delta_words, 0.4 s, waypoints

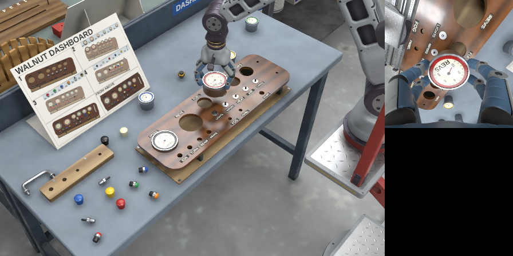R 72 1029 1143, 1 100 1, -98 0 21, 71, tips 19 -44 147, 18 44 147, -18 45 147, -18 -45 146. Base. Camera 1184, 0 74 67, 100 0 0

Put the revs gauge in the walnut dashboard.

R left 60 down 21 near 86 ccw 18 close 15t500516498i500473496m500473496r500528496 B500500500
